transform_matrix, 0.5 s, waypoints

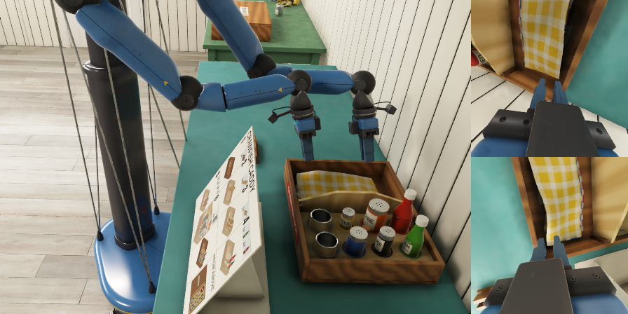R 556 162 112, 31 -5 -95, 59 -78 23, 18. L 702 274 110, 36 -18 -92, -56 74 -37, 18. Base. Camera 963 -807 799, -47 68 -57, 81 59 4
right matrix: 0.750 0.586 0.308 0.556 0.627 -0.778 -0.047 0.162 0.212 0.229 -0.950 0.112; gripper: 0.018
left matrix: -0.748 -0.559 0.358 0.702 -0.643 0.744 -0.182 0.274 -0.165 -0.366 -0.916 0.110; gripper: 0.018
base: 0.000 0.000 0.000

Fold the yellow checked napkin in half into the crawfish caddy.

right matrix: 0.646 0.727 0.232 0.507 0.748 -0.663 -0.003 0.168 0.152 0.176 -0.973 0.177
left matrix: -0.634 -0.714 0.298 0.631 -0.761 0.643 -0.079 0.306 -0.135 -0.276 -0.951 0.176
